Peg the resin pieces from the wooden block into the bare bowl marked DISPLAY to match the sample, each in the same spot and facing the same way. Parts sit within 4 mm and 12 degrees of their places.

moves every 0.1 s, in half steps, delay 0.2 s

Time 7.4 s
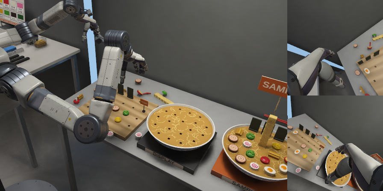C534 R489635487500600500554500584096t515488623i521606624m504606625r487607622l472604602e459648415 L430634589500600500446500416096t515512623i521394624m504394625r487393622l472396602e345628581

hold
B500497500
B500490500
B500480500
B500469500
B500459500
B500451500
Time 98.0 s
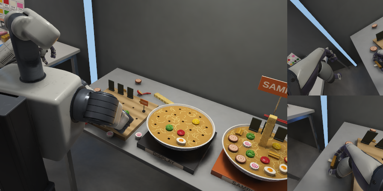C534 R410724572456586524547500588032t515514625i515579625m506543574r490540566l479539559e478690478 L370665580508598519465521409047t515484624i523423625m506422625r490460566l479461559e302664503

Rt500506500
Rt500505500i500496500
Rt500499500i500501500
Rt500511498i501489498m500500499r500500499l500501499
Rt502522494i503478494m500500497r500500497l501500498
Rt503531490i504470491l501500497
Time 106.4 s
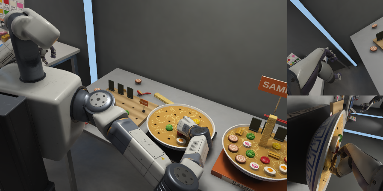C534 R559697475548552571417500556022t514522624i514572625m507545563r490543556l478542551e525647359 L370665580508598519465521409047t515484624i523423625m506422625r490460566l479461559e302664503

hold
hold
Rt502519496i503482496
Rt500503500i500497500
Rt500498500i500502500
Rt500496500i500504500
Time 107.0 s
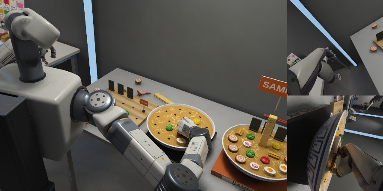C534 R559698475548553570417500556023t514521624i514572625m507545563r490543556l478542551e525648359 L370665580508598519465521409047t515484624i523423625m506422625r490460566l479461559e302664503

Rt500492500i500506500m500499502r500499501l500499501
Rt501493499i501507500m500499505r500499502
Rt501496500i501502500m500499506r500498506l500499504
Rt501500500m500500506r500499504l501497505
Rt501502500m500500506r500497505l501498506
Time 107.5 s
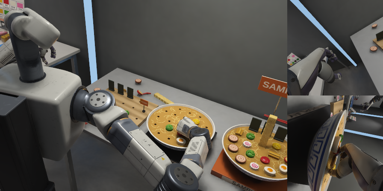C534 R559698475547553570417500556034t514513624i514580625m507544566r490542557l478541551e525648359 L370665580508598519465521409047t515484624i523423625m506422625r490460566l479461559e302664503

Rt501504500i500498500m500499506r500499506l501499505
R500496500t502509499i501494500m500499502r500500503l501501502
R500480500t502509499i501493499m500500497r500501499l501501498
R502460506497500503500t500498500i500501500m500500501r500501501l500500501
R508444519491502508500r500500502
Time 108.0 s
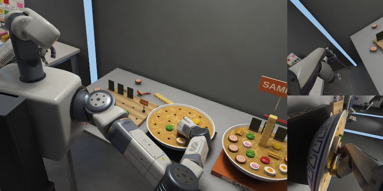C534 R559697475547553570417500556026t515519624i515576625m507543573r490540565l479539558e525647359 L370665580508598519465521409047t515484624i523423625m506422625r490460566l479461559e302664503

R515438537486504514500t499494501i499505501r500500502l500500502
R520438556481506521500t500498500i500502500r500500501l500500501
R521442570476508525500
R519448580475510526500
R514458584475512526500
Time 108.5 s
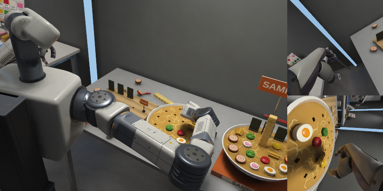C534 R562683484542566562419497559032t515515624i515579625m507543574r490540566l479539559e533635365 L370665580508598519465521409047t515484624i523423625m506422625r490460566l479461559e302664503

R508470589475514526500
R501480597475516523500
R493486606475518520500
R484492611475520520500
R476498610478520518500
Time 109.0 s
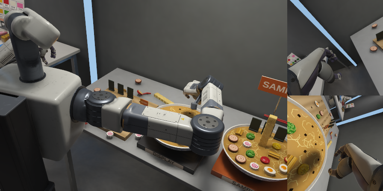C534 R564675506531586540428494569031t515515624i515579625m507543574r490540566l479539560e548629391 L370665580507598519465521409047t515484624i523423625m506422625r490460566l479461559e302664503

R466504607480520514500
R458510604482520512500
R453514600486518511500e494498610
R446516598488518510500e486494607
R444518592489518509500e480496599
